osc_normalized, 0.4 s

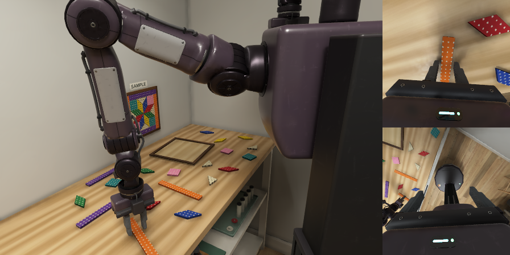R 306 28 471, 0 0 -100, 0 -100 0, 110. L 42 492 21, 0 1 -100, 62 -79 -1, 35. Base. Camera -515 275 528, 94 7 -33, 7 -100 -4

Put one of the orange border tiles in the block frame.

[0.000, 0.002, 0.000, 0.000, 0.000, 0.000, -1.00, -0.003, -0.001, -0.017, 0.000, 0.000, 0.000, 1.00, 0.000, 0.000, 0.000]
